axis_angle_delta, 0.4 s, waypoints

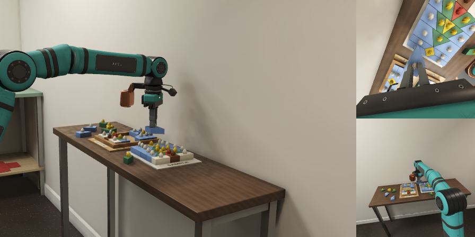R 799 292 103, 0 -1 -100, -56 -83 1, 14. Camera 312 -1240 437, 35 92 -19, 93 -36 3

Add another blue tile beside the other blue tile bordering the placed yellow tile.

position: -5.4 16.1 -0.9; rotation: 0.64 0.00 0.76 0.7; gripper: 0.7
